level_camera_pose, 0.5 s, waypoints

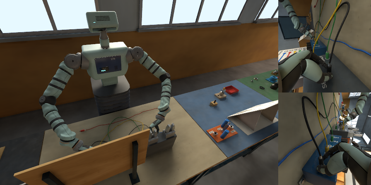R -252 810 312, 27 70 -66, 94 -3 34, 8, tips 13 26 104, 15 55 105, 5 38 53. L 138 787 473, 18 69 -70, 96 3 28, 8, tips 14 -26 104, 14 -54 106, 5 -38 53. Base. Camera 863, 2 64 77, 100 -3 0
R437703328527570434594497534008t500500500i500500500m500500500 L534697368518569430596503528008t500500500i500500500m500500500 B500500500

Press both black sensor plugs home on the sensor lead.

R435702335528571435593497537012t500496500i498502500m500499509 L532698374525571434593502537014t500504500i500497500m500501508
